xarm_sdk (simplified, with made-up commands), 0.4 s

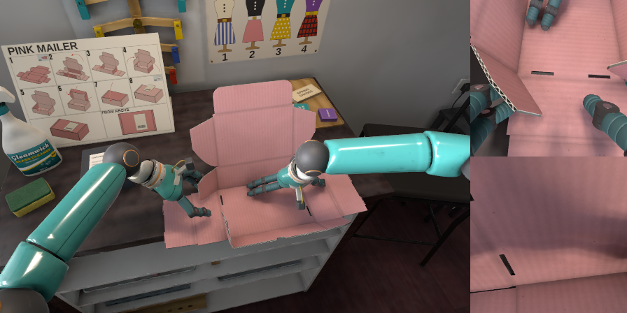R 560 -73 0, 34 -1 -94, 10 99 3, 126, tips 0 -102 125, 12 102 129, -12 100 131. L 548 157 43, 0 -64 -77, -100 0 0, 70, tips 0 43 146, 12 -45 147, -12 -42 147. Base. Camera 139 172 662, 64 -15 -75, -21 -98 1
right.set_servo_cartesian([559.9, -73.1, -0.4, 178.3, 19.9, 173.4])
right.set_gripper_position(850)
right.move_thumb(0.0, -102.5, 125.2)
right.move_index(11.5, 101.6, 129.0)
right.move_middle(-11.5, 99.8, 131.0)
left.set_servo_cartesian([547.6, 156.9, 42.9, 179.7, -39.6, -89.7])
left.set_gripper_position(470)
left.move_thumb(0.0, 43.3, 145.6)
left.move_index(11.5, -45.2, 146.6)
left.move_middle(-11.5, -41.9, 146.6)
base.move(0.0, 0.0, 0.0)

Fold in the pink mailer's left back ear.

right.set_servo_cartesian([558.7, -73.1, -10.5, 179.5, 19.6, 172.9])
right.move_thumb(0.0, -98.3, 128.5)
right.move_index(11.5, 98.0, 131.7)
right.move_middle(-11.5, 98.4, 131.3)
left.set_servo_cartesian([538.8, 152.6, 45.2, 179.4, -39.8, -89.8])
left.set_gripper_position(457)
left.move_thumb(0.0, 42.6, 145.6)
left.move_index(11.5, -41.0, 146.6)
left.move_middle(-11.5, -42.3, 146.7)
base.move(-0.1, 0.0, 0.0)
